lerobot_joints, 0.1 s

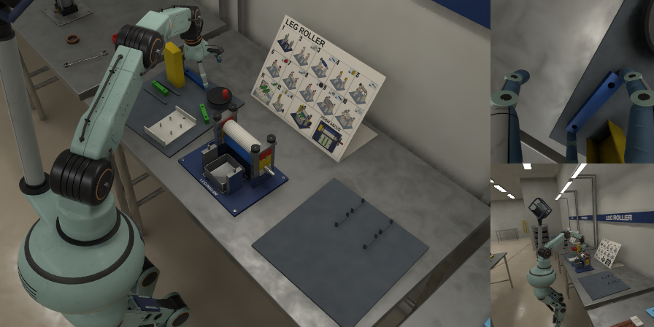R joints -32 53 55 -12 56 -145, 590 352 892, 18 1 -98, -98 -3 -18, 142, tips 0 -79 147, 73 41 145, -71 40 145. Torso joints 257. Base. Camera -251 -875 2076, 43 50 -75, 76 -65 0
{"j1.pos": -31.9, "j2.pos": 52.9, "j3.pos": 55.0, "j4.pos": -11.7, "j5.pos": 55.8, "j6.pos": -144.9, "grip.pos": 100, "thumb_x.pos": 0.0, "thumb_y.pos": -78.8, "thumb_z.pos": 146.6, "index_x.pos": 73.4, "index_y.pos": 41.5, "index_z.pos": 144.9, "middle_x.pos": -71.4, "middle_y.pos": 39.5, "middle_z.pos": 145.1, "t1.pos": 257.0, "forward.pos": 0.0, "left.pos": 0.0, "turn_left.pos": 0.0}

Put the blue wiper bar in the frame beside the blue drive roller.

{"j1.pos": -31.9, "j2.pos": 52.9, "j3.pos": 55.1, "j4.pos": -11.7, "j5.pos": 55.8, "j6.pos": -144.9, "grip.pos": 100, "thumb_x.pos": 0.0, "thumb_y.pos": -75.8, "thumb_z.pos": 146.6, "index_x.pos": 75.9, "index_y.pos": 43.7, "index_z.pos": 143.6, "middle_x.pos": -75.9, "middle_y.pos": 43.8, "middle_z.pos": 143.0, "t1.pos": 257.0, "forward.pos": 0.0, "left.pos": 0.0, "turn_left.pos": 0.0}
